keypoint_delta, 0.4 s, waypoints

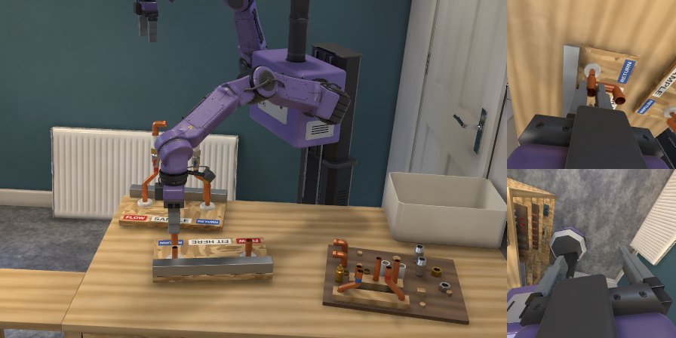R -356 456 2159, 0 100 0, -46 0 89, 94. L -165 753 1324, 0 100 -1, -11 1 99, 18. Base. Camera 878, 2 41 91, 100 -4 0

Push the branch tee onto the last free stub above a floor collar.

R500500500 L501522501502500481497500517 B500500500
